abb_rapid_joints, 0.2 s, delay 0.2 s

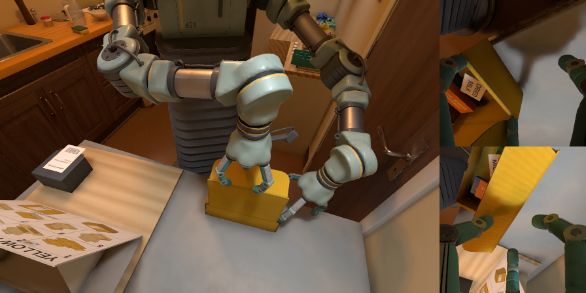R joints 76 1 -71 63 112 -125 127, 571 28 252, 0 0 -100, 91 -42 0, 59, tips 0 -38 147, 32 19 147, -32 19 147. L joints 64 28 -80 55 -116 88 62, 570 207 72, -12 -27 -96, 40 87 -29, 131, tips 0 73 147, 64 -37 147, -64 -37 147. Torso joints 485. Base. Camera 838 -88 649, -68 14 -72, 18 98 3
T_ROB_R: MoveAbsJ [76.1,0.8,-70.6,63.5,112.1,-124.5,126.7], vmax, fine, tool0;
T_ROB_R: g_MoveTo 58.9;
T_ROB_R: Set_thumb [0.0,-37.7,146.8];
T_ROB_R: Set_index [32.4,18.7,147.0];
T_ROB_R: Set_middle [-32.3,18.5,146.8];
T_ROB_L: MoveAbsJ [63.7,28.2,-80.4,54.7,-115.6,87.7,61.7], vmax, fine, tool0;
T_ROB_L: g_MoveTo 131.2;
T_ROB_L: Set_thumb [0.0,73.5,146.8];
T_ROB_L: Set_index [63.8,-36.7,146.7];
T_ROB_L: Set_middle [-63.8,-36.8,146.9];
Set_torso [485.2];
Set_base [0.0,0.0,0.0];

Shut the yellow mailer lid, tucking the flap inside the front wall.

T_ROB_R: MoveAbsJ [74.5,0.8,-71.2,65.2,110.6,-123.4,127.6], vmax, fine, tool0;
T_ROB_R: g_MoveTo 63.9;
T_ROB_R: Set_thumb [0.0,-39.7,146.8];
T_ROB_R: Set_index [34.4,19.7,147.0];
T_ROB_R: Set_middle [-34.3,19.5,146.8];
T_ROB_L: MoveAbsJ [63.4,28.0,-80.9,54.8,-116.2,87.3,62.1], vmax, fine, tool0;
T_ROB_L: g_MoveTo 116.1;
T_ROB_L: Set_thumb [0.0,73.3,146.8];
T_ROB_L: Set_index [57.8,-34.7,147.7];
T_ROB_L: Set_middle [-54.8,-33.7,148.6];
Set_base [-0.1,0.0,0.0];
